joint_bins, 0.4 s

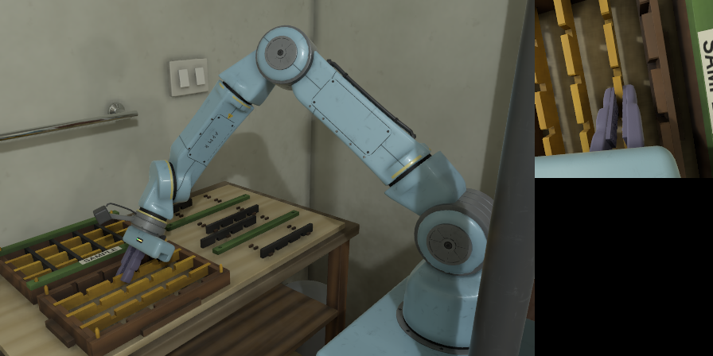R joints -7 47 24 100 34 31 66, 547 325 43, 0 61 -79, 100 1 0, 7. Torso joints 520. Base. Camera -173 700 500, 64 -69 -33, -73 -68 -1

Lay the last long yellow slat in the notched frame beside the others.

129 128 129 128 128 128 127 77 128 128 128 128
